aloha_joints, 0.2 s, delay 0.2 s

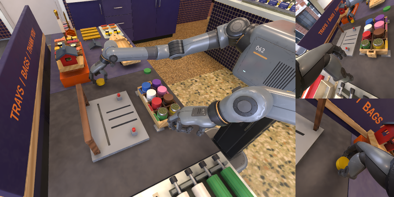R joints 47 42 -9 45 38 -59 4, 731 -525 43, -1 0 -100, 97 -23 -1, 42, tips 16 16 123, 26 74 124, 6 74 124, -13 42 57. L joints 102 73 -96 129 79 -40 38, 525 39 188, 0 0 -100, -68 73 0, 68, tips 16 -4 124, 27 -88 125, 6 -89 124, -13 -40 66. Torso joints 645. Base. Camera 761 222 620, -30 -62 -73, -91 43 1
[1.773, 1.272, -1.680, 2.247, 1.386, -0.697, 0.662, 0.71, 0.016, -0.004, 0.124, 0.027, -0.088, 0.125, 0.006, -0.089, 0.124, -0.013, -0.040, 0.066, 0.823, 0.732, -0.164, 0.788, 0.664, -1.028, 0.072, 0.44, 0.016, 0.016, 0.123, 0.026, 0.074, 0.124, 0.006, 0.074, 0.124, -0.013, 0.042, 0.057, 0.645, 0.000, 0.000, 0.000]

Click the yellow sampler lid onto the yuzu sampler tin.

[1.765, 1.248, -1.683, 2.210, 1.407, -0.690, 0.637, 0.71, 0.016, -0.004, 0.124, 0.027, -0.089, 0.125, 0.006, -0.089, 0.124, -0.013, -0.040, 0.066, 0.886, 0.714, -0.192, 0.674, 0.676, -0.990, 0.039, 0.28, 0.022, 0.060, 0.107, 0.024, 0.050, 0.117, 0.006, 0.051, 0.115, -0.013, 0.041, 0.057, 0.645, -0.041, 0.000, 0.000]
